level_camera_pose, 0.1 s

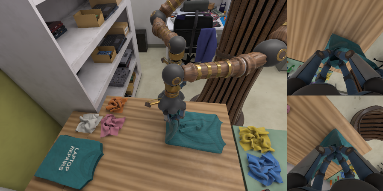R 113 644 620, -1 100 -1, 97 0 -22, 5, tips 0 -10 179, 11 5 180, -2 15 176, -15 -1 172. L 67 642 415, -1 100 0, -85 -1 52, 5, tips 0 10 179, 14 -3 180, -1 -15 175, -16 -1 179. Base. Camera 1699, -8 74 66, 99 11 0
R528661405499600499597500478005t500500500i500500500m500500500r500500500 L517661354499600500415499552005t500500500i500500500m500500500r500500500 B500500500

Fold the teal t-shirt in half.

R532663404494600500597506477000t500521487i467495477m502478485r514501491 L521663353494600502415494552000t500479487i467503477m501521486r531502480
